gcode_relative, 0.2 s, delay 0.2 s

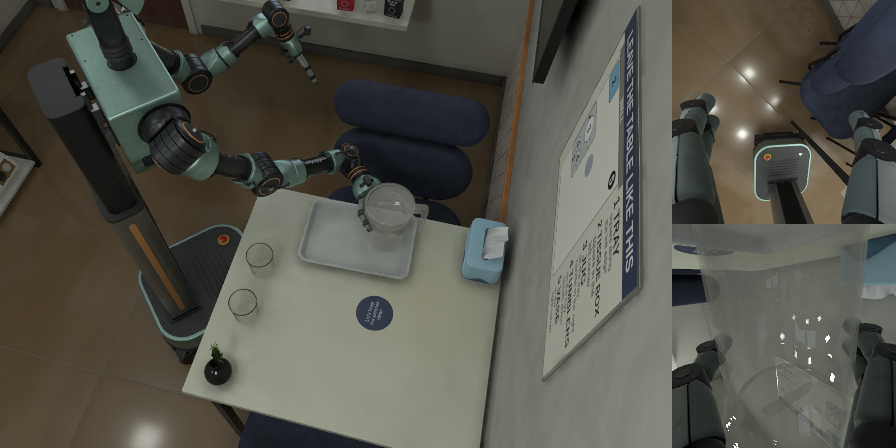R 539 -435 122, -3 -100 -8, 100 -3 -1, 111, tips 0 -62 147, 12 65 147, -12 68 148. L 609 190 147, 24 -22 -94, 1 -97 23, 126, tips 0 75 145, 12 -74 147, -12 -74 147. Base. Camera -22 -1135 1580, 25 45 -86, 86 -51 -1

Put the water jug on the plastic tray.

T1 G91 G1 X-0.6 Y0.9 Z0.1 A0.0 B0.0 C0.0 S92.6
T1 M100 (thumb) 0.0 -31.4 0.1
T1 M100 (index) 0.0 36.0 -0.9
T1 M100 (middle) 0.0 15.1 -3.0
